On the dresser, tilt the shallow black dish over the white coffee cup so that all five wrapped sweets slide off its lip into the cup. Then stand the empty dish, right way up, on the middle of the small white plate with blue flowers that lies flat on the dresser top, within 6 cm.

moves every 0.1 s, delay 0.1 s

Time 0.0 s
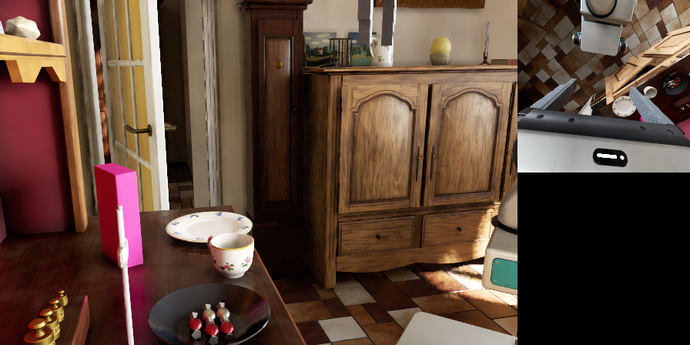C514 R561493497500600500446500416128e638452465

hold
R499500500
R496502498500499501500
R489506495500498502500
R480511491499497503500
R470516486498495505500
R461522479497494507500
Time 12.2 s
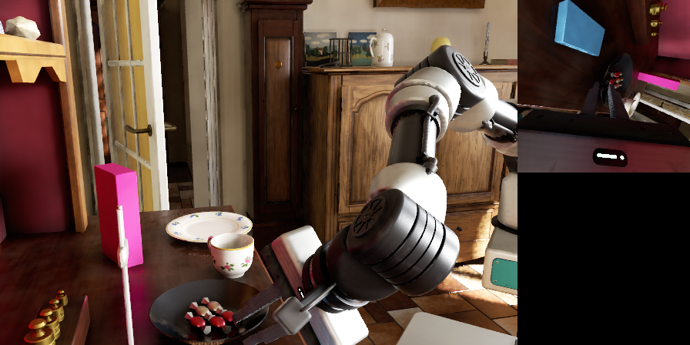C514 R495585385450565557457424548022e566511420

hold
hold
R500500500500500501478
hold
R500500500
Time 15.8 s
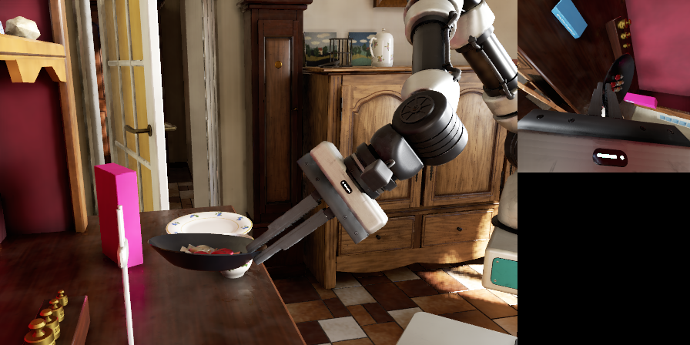C514 R498565400422562508444425537007e581472462

R507494520487482503500e532483544
R507495520486483502500e527489548
R509496521485483501500e521498556
R509495521485484501500e514508566
R510495521484484500500e508521578
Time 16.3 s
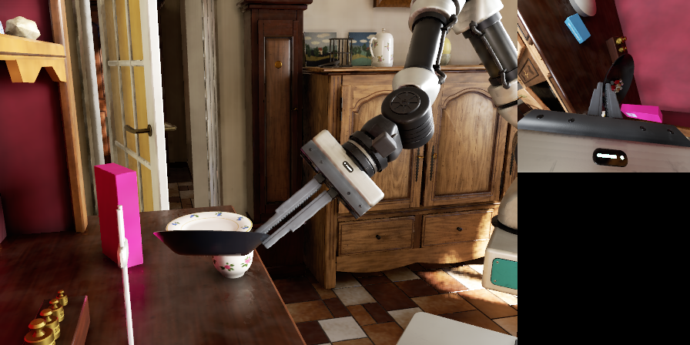C514 R501563408422558476437431535007e593465481

R510493522483485500500e506535588
R510491522481486499500e508547593
R510489523480487499500e511557592
R511489523480489499500e516563586
R512489523480490498500e520566577
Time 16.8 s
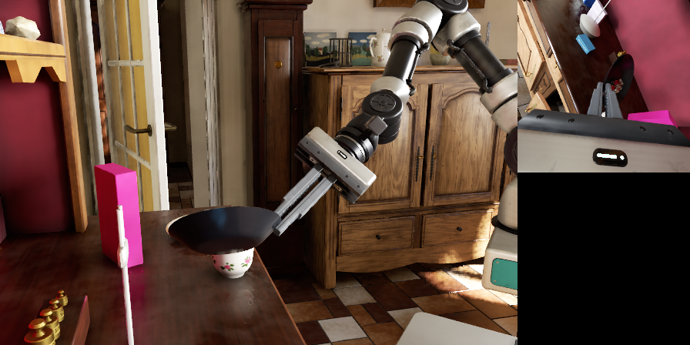C514 R505561416433551446427442536007e596478515

R512490521481492498500e521563563
R511490518483494498500
R508493513487496498500
R506495509490497498500
R503497505
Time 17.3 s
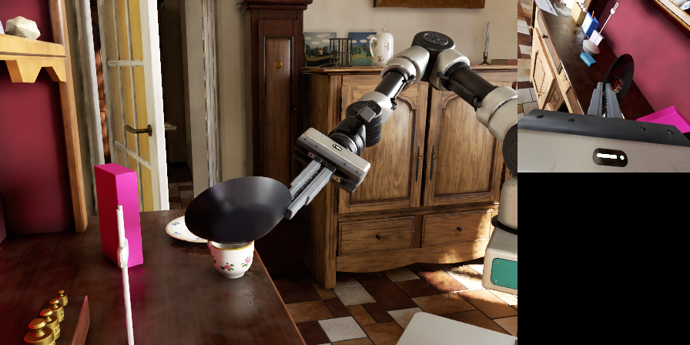C514 R510558425442537428421454540007e604500539

hold
R501499501498500501500
hold
hold
R500499500
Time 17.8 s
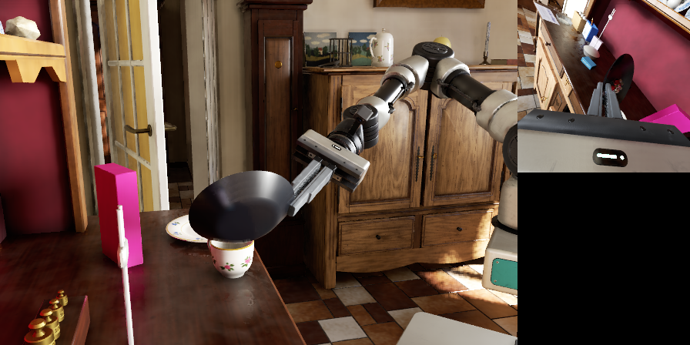C514 R511557426443534425419458541007e606505542

R500499500498500501500
R499499501497500500500
R499500504493500499500
R499500506490500497500
R498499508487500496500
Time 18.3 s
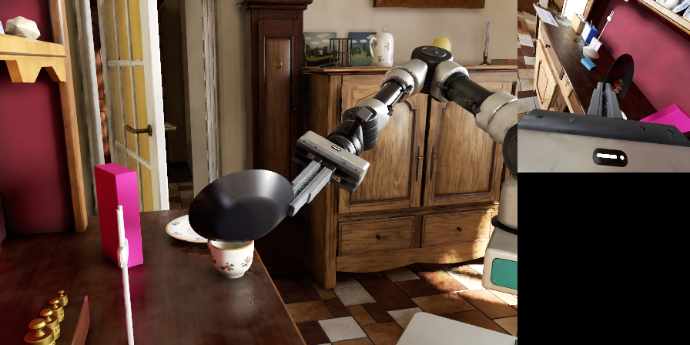C514 R511557426444533424419459543007e606507544

R498498509486500496500
R498497509486500497500
R498496509486500497500
R498496507488500498500
R498497505490500498500
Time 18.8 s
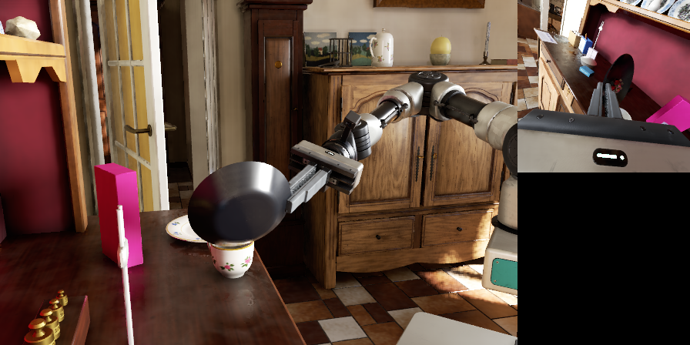C514 R510557430446521419417474549007e608526550

R499497504493500499500
R499498503495500499500
R499498503
R499499502497500500500
R499498502497500500500
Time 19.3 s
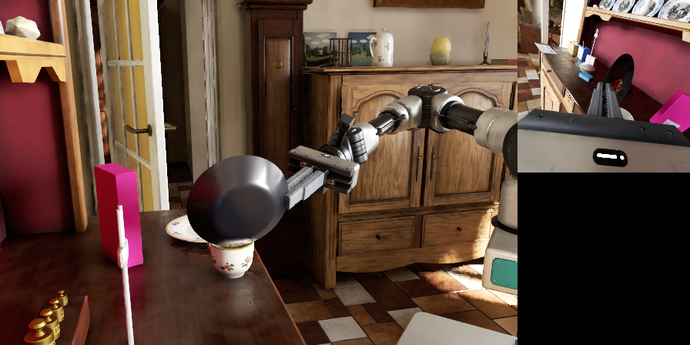C514 R509556431446516417416480551007e609530552

R500498501497500500500
R500498501497500500500
R500499501
R500499502497500500500
R500499502497500500500
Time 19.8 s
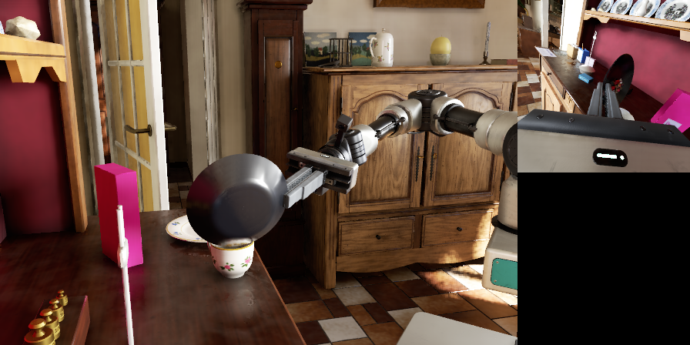C514 R509556432446513417416483551007e609533552

R500498502497500500500
R500498501497500500500
R499498501
R499499501497500500500
R499499502
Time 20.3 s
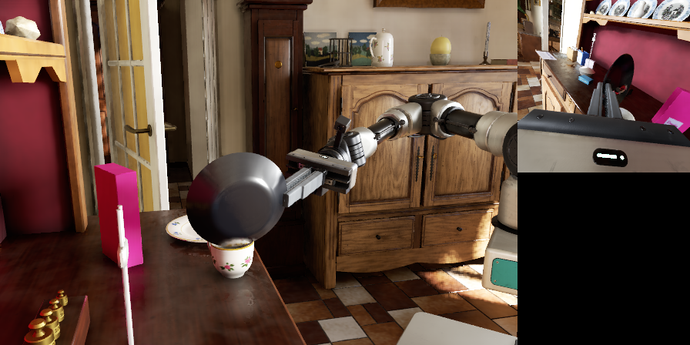C514 R509556432447511416416486552007e610535552

R500499502497500500500
R500499502497500500500
R500499502497500500500
R500499502497500500500
hold
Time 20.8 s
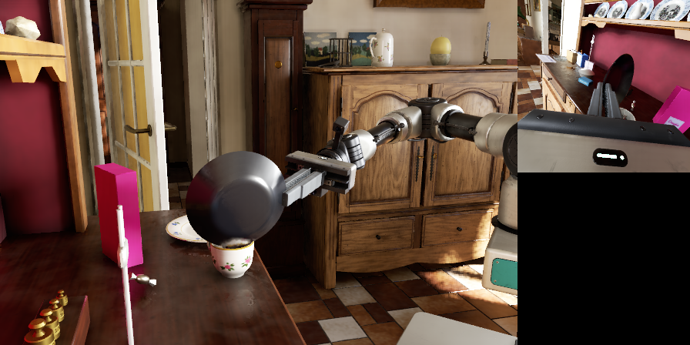C514 R509556433447509416416488552007e610538553

R499498502497500500500
hold
R499499502497500500500
hold
R500499501498500500500
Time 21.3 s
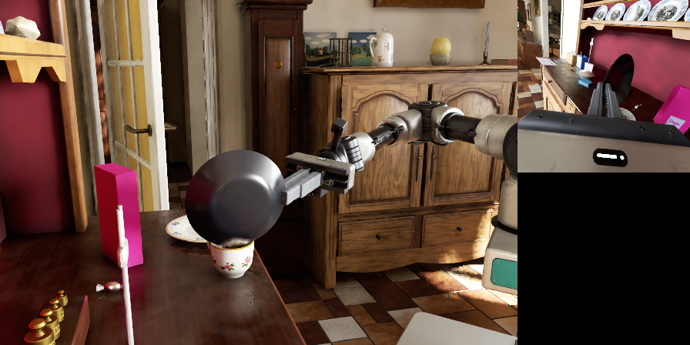C514 R508555434447507416415491553007e611540553

R500499501498500500500
hold
hold
hold
R501498499502500502500
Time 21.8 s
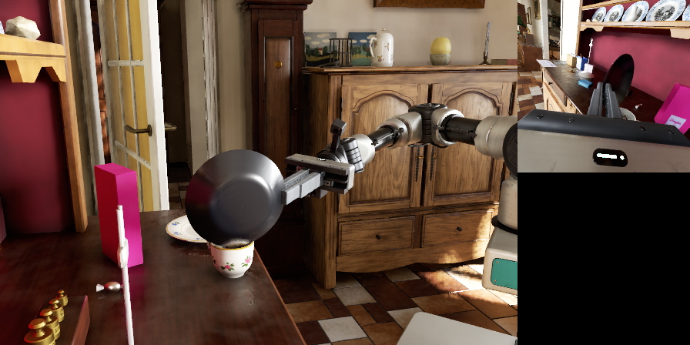C514 R508555434447506416415492553007e611541553

R501498497504500502500
R502496493509500504500
R502496490513500505500
R503496487517500506500
R502498484520501506500
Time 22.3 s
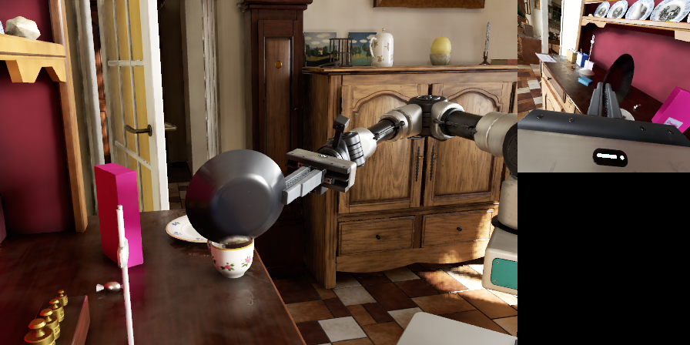C514 R509555433446511416416485552007e610534552

R501501482522501506500
R498504481524502507500
R497506480524502507500
R495508480524503506500
R494510480524503506500
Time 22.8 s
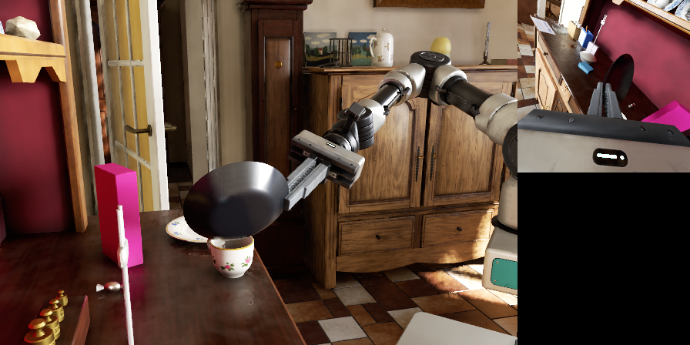C514 R509555426443532424419463545007e605507543

R494511479524503506500
R493512479524503506500
R493512478524503506500
R493513478524503506500e494439408
R493513477524503506500e498447401
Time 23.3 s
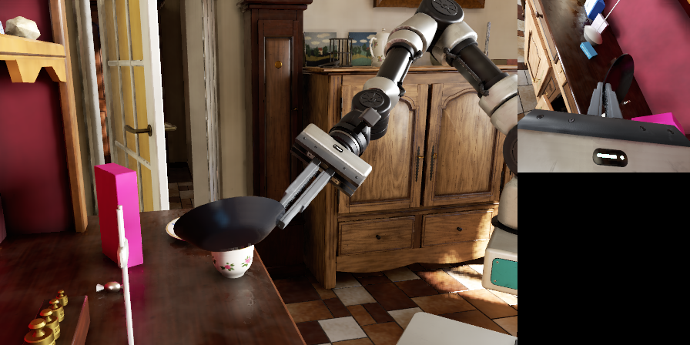C514 R506561417437551442424443532007e598478517

R493514478524503506500e500458401
R493514478524503506500e498474412
R492516480524503507500e493487426
R493520481524503506500e486499438
R495526483523503506500e477508449
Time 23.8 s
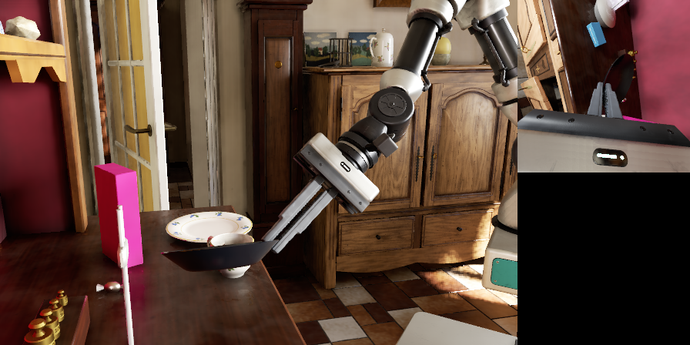C514 R503568407429563467431428511007e596462474

R496531486522503505500e471515457
R498535490519502504500e467520467
R499536494516502503500e467523474
R500531497510501502500
R500526499506500502500
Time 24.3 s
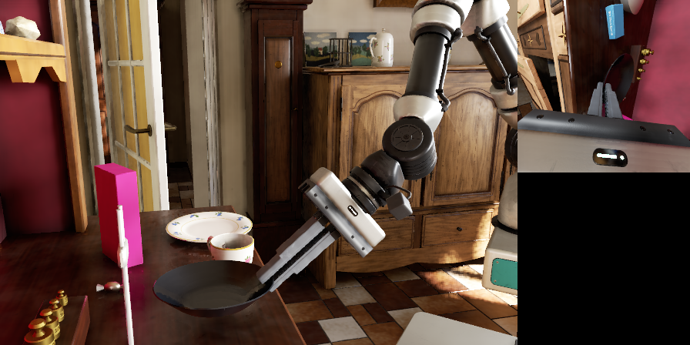C514 R501579402425565486435424494007e586468462

R500517499
R500511500
hold
hold
hold
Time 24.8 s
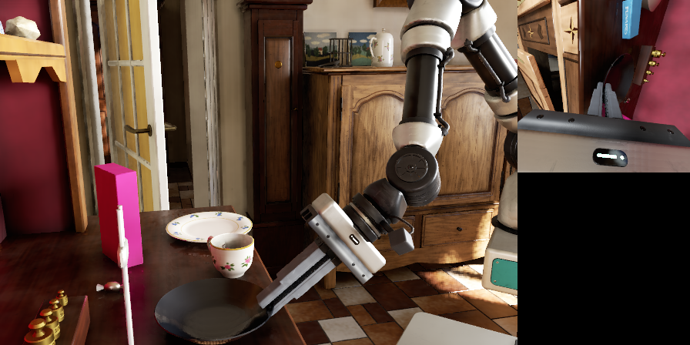C514 R501587402424564489436423490007e580473459

hold
R500499500500501500507
R499498500500501500510
R499497500500500500509
R501496500500500500504
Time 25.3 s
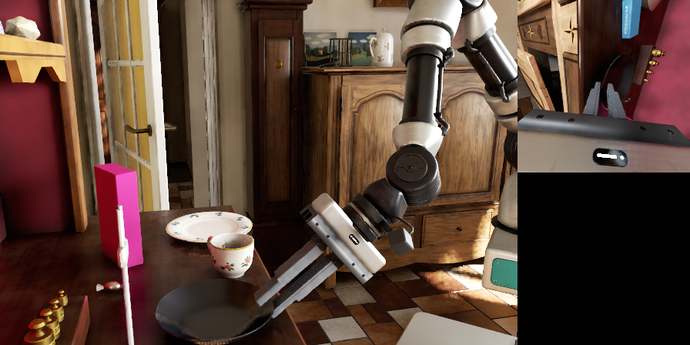C514 R501586402424564490436424491017e580473459

R506491501
R512485501500501500504
R517479502498502499500
R518477503496505499506
R515476504492509498500
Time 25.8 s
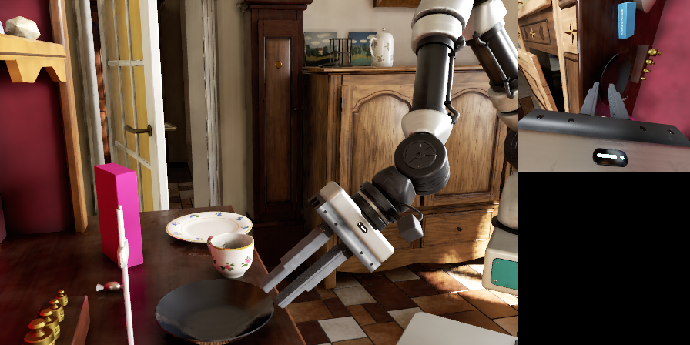C514 R506580402424565490436424493029e587467460

R510477504488513498507
R506478505485516497500
R503479504484518497503
R500482504484518497500
R497485504484518497500
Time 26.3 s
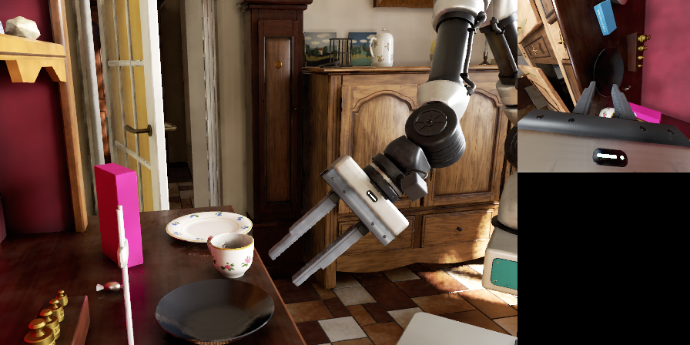C514 R508572404425566493434427519039e594463461

R492490505483518497500
R489494505483519497500
R487498505483519496500
R486499505483519496500
R485499505483518497500
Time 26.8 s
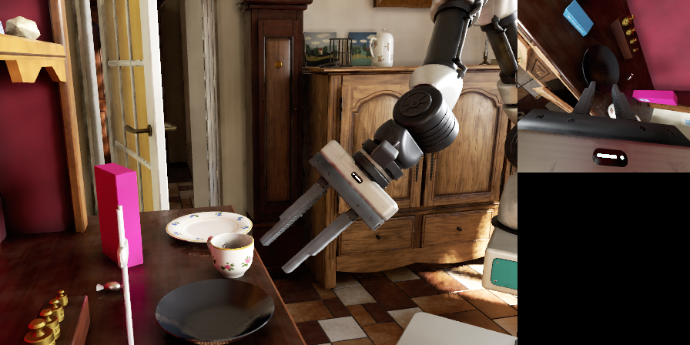C514 R505569406427568497440439552039e596462462

R485498505483518497500
R485499505483518497500
R485499505483519497500
R486499505483519497500
R486499505483518497500
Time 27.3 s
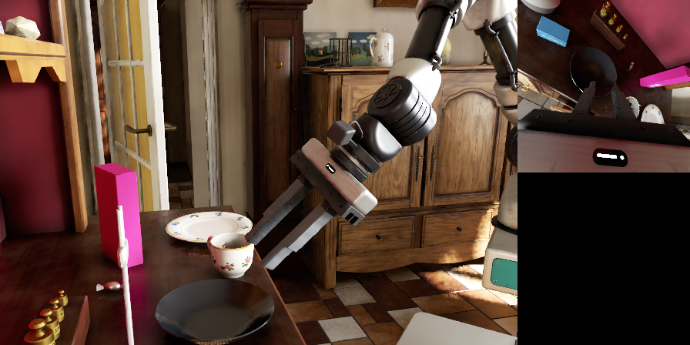C514 R499568408430571499455457579039e592464463

R485499505483518497500
R485499505483518497500
R485499504483519497500
R486499504484518497500
R486499504484518497500
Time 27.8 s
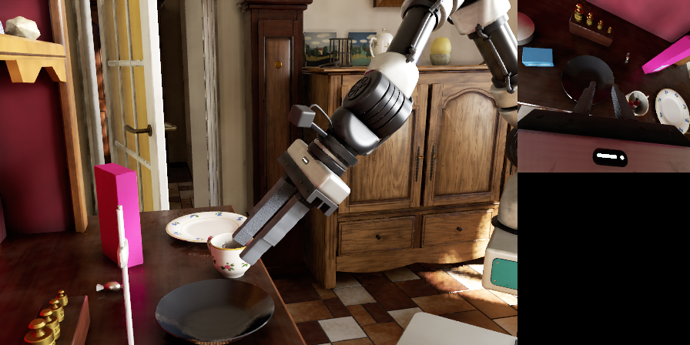C514 R493568410433574499477480595039e589466465

R487499504485516497500
R489499503488513498500
R492499502491510498500
R496500501495506499500
R498500501
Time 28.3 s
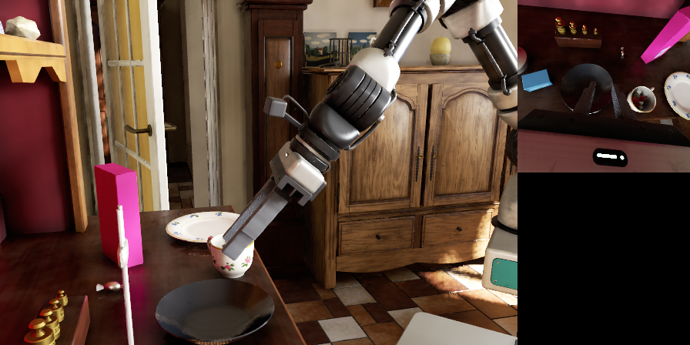C514 R488568411436577498497499600039e586468467

hold
hold
R495501502
R488503505
R476505510
R465507514
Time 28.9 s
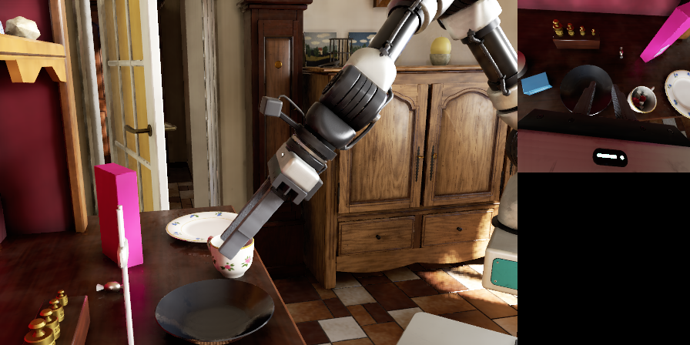C514 R486568412436577499498500600039e584469467

R453509518e471524513
R445511522
R440513524
R439514524
R442517521
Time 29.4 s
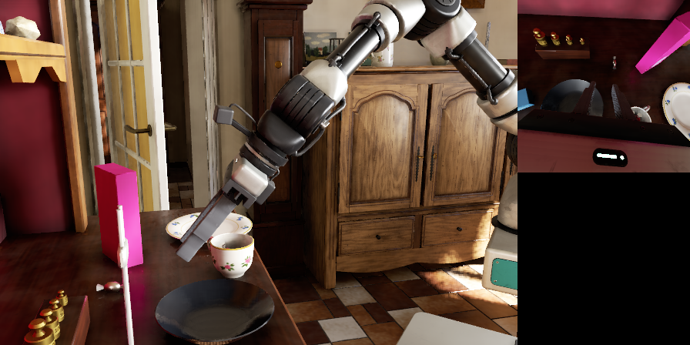C514 R468572419436577499498500600039e574478471

R447520518
R457521513
R467521508
R477517503
R485513501
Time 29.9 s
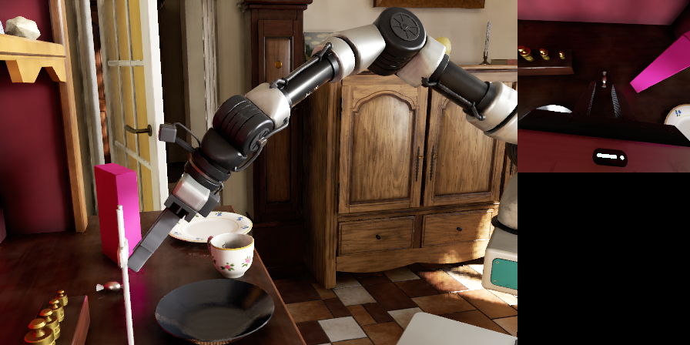C514 R448580425437577499498500600039e561494473

R492507500
hold
hold
hold
R497504499
R493508499500499500500
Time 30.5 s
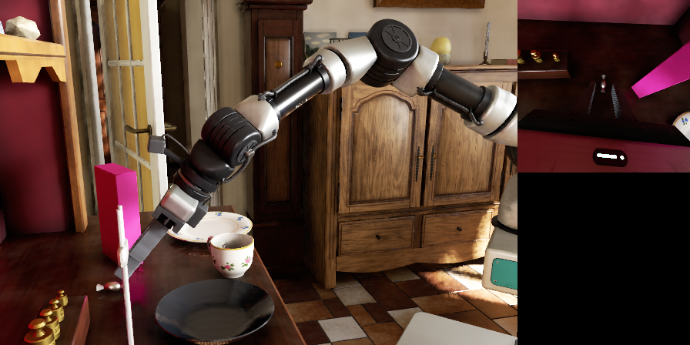C514 R444583425436577499498500600039e559498472

R488514499
R486517499500498500500
R487516498
R490513498
R494507499
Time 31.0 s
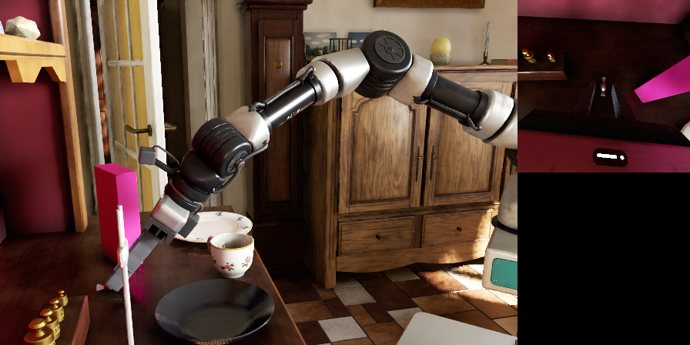C514 R440588425436577498496500600039e556503471

hold
hold
R500500500500500500473
hold
hold
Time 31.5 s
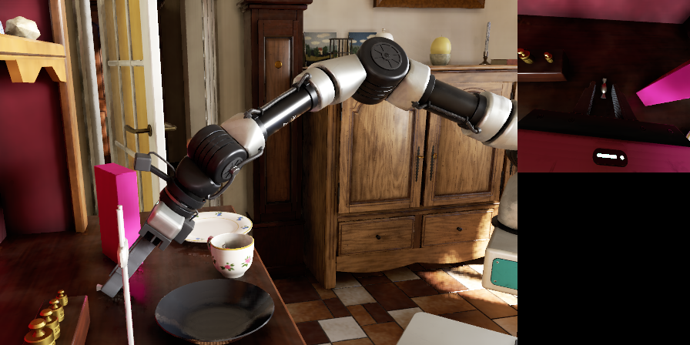C514 R439590425436577497496500600035e555506470

hold
R500500500500500500495
hold
R500499500
R501496500
R503491500
R509483498
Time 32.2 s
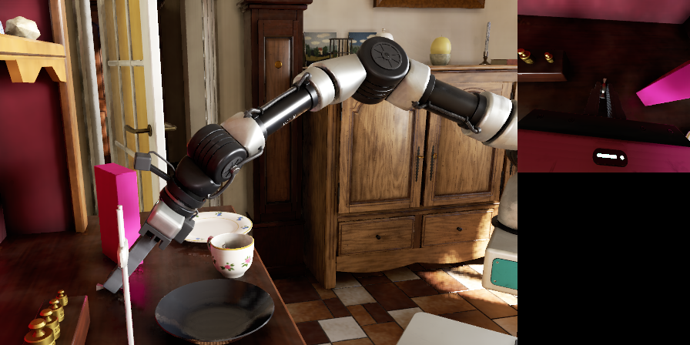C514 R439589425436577497496500600015e555505470

R514475496
R520471492
R524472489500500500500
R522478489
R518484491
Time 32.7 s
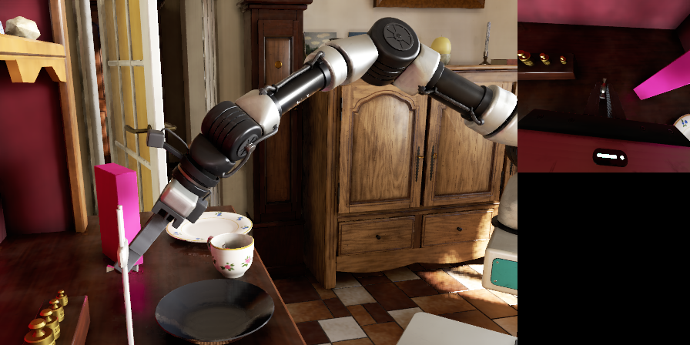C514 R445579422436577497496500600015e559497471

R510491495
hold
hold
R500499500
hold
hold
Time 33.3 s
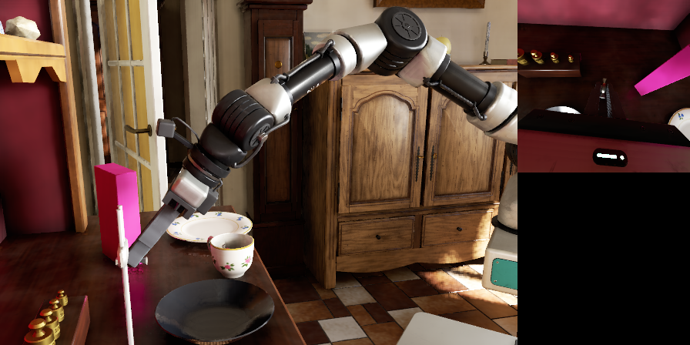C514 R449576421436577497496500600015e562492471

R507500496
R515500492500499500500
R529499483500497500500
R541499477500496500500
R550499471500495500500
R555501469500495499500
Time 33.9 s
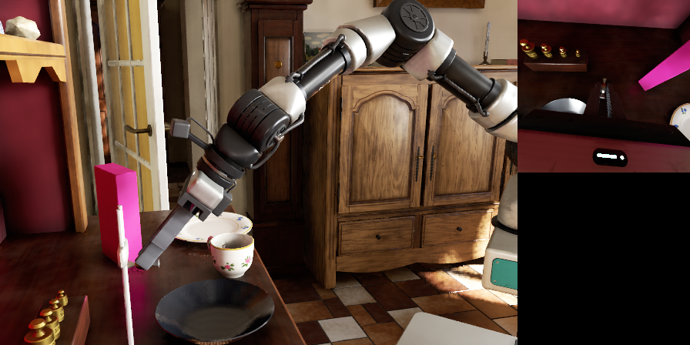C514 R456576416436576496493500600015e565487470

R554506470500496499500
R549512472500497499500
R540520476500498499500
R532525480
R522527486
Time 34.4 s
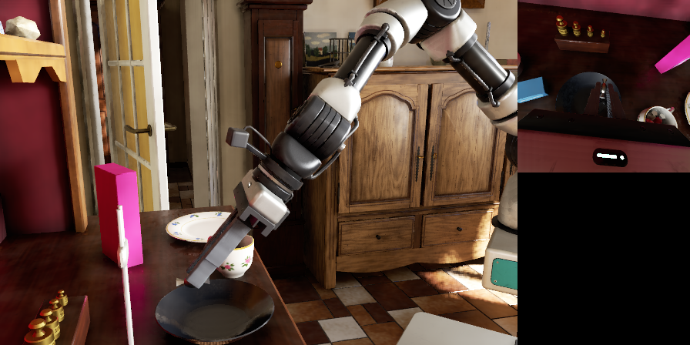C514 R477579405436576492488500599015e574478465

R515525491
R508519496
R504513498500499500513
hold
hold
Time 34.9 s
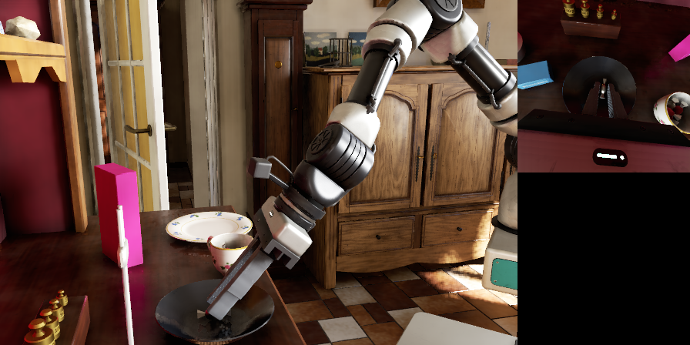C514 R483588401436577492487500599028e572480461

R500501500500500500500
R500499500
R502496500
R505490501
R509482501501499500500
R513476502502498501500
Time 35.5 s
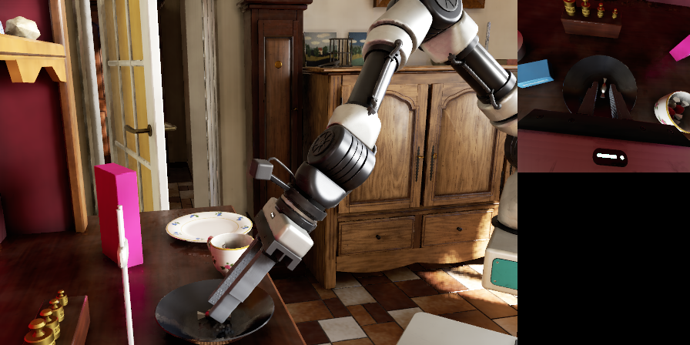C514 R484587401436577492487500599028e573479462

R515476502505495501500
R516479501509491502500
R514485501513488503500
R513490500515485504497
R513494500516483504500
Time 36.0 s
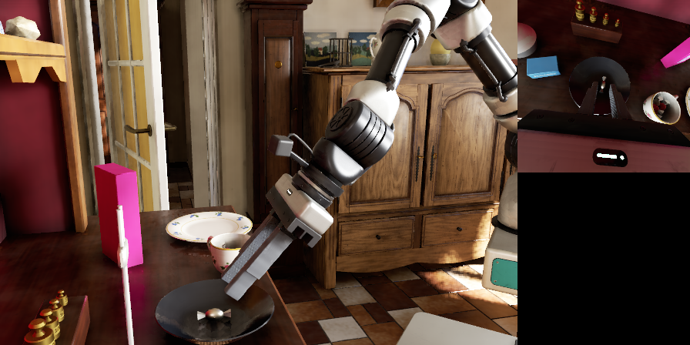C514 R490579402435576493479491597028e580472462

R512495500517482504500
R512495500517482504500
R512495500517483504500
R512495500517483504500
R513495500517483504500
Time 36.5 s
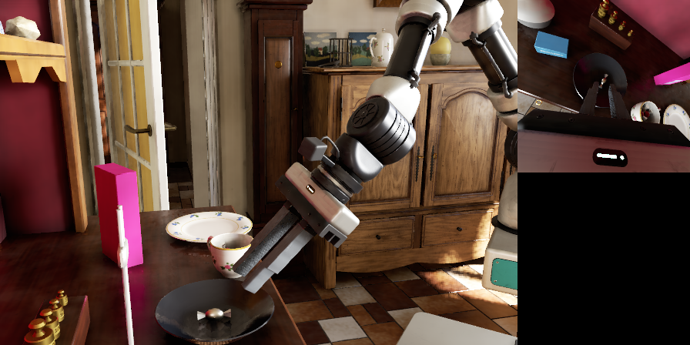C514 R495576402432573494457468584025e584469461

R512495500517482504497
R512494500517482504500
R512496500517482504500
R512497500517483504500
R512501500518483504500
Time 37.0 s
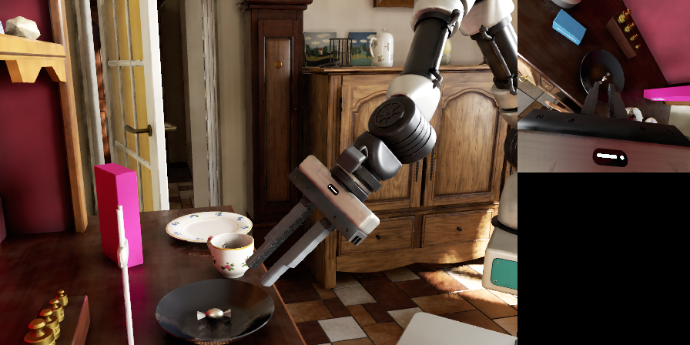C514 R500574402429570494441447561022e589466460

R512503500517483504500
R512505500517482504500
R512506501517482504500
R511507502517482504500
R511507501517483504500
